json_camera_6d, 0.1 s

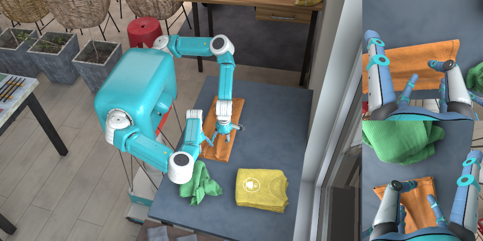R 79 133 1632, 10 69 72, -25 -68 69, 32, tips 0 -23 123, 95 0 110, 0 23 123, -71 0 125. L 208 79 1644, 11 63 77, 32 71 -62, 32, tips 0 23 123, 94 0 111, 0 -22 123, -68 0 126. Base. Camera 1369, -12 -66 -74
{"right": {"position": [0.079, 0.133, 1.632], "rotation": [-0.962, 0.250, -0.109, -0.254, -0.678, 0.690], "gripper": 0.032, "thumb": [0.000, -0.023, 0.123], "index": [0.095, 0.000, 0.110], "middle": [0.000, 0.023, 0.123], "ring": [-0.071, 0.000, 0.125]}, "left": {"position": [0.208, 0.079, 1.644], "rotation": [0.942, -0.310, 0.124, 0.317, 0.714, -0.624], "gripper": 0.032, "thumb": [0.000, 0.023, 0.123], "index": [0.094, 0.000, 0.111], "middle": [0.000, -0.022, 0.123], "ring": [-0.068, 0.000, 0.126]}, "base": [0.000, 0.000, 0.000]}

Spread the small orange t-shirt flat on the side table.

{"right": {"position": [0.079, 0.132, 1.632], "rotation": [-0.957, 0.262, -0.121, -0.271, -0.673, 0.688], "gripper": 0.032, "thumb": [0.000, -0.023, 0.123], "index": [0.097, 0.000, 0.108], "middle": [0.000, 0.023, 0.123], "ring": [-0.102, 0.000, 0.102]}, "left": {"position": [0.209, 0.076, 1.644], "rotation": [0.937, -0.322, 0.136, 0.334, 0.709, -0.621], "gripper": 0.032, "thumb": [0.000, 0.023, 0.123], "index": [0.097, 0.000, 0.108], "middle": [0.000, -0.023, 0.123], "ring": [-0.103, 0.000, 0.101]}, "base": [0.000, 0.000, 0.000]}
